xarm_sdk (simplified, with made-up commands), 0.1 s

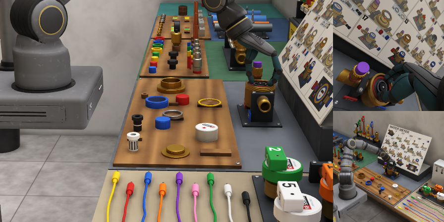R 574 -5 912, 0 0 -100, 94 -35 0, 31, tips 13 17 105, 20 62 105, 5 60 104. Base. Camera 389 -1261 1264, -3 95 -32, 100 3 0
arm.set_servo_cartesian([573.6, -5.5, 912.0, 179.8, -0.1, 69.5])
arm.set_gripper_position(330)
arm.move_thumb(12.6, 17.2, 104.6)
arm.move_index(20.1, 61.8, 105.3)
arm.move_middle(5.5, 60.4, 104.4)
base.move(0.0, 0.0, 0.0)

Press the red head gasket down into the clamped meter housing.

arm.set_servo_cartesian([572.9, -4.7, 901.1, 180.0, -0.2, 69.5])
arm.set_gripper_position(338)
arm.move_index(20.1, 61.9, 105.2)
arm.move_middle(5.5, 62.0, 105.0)
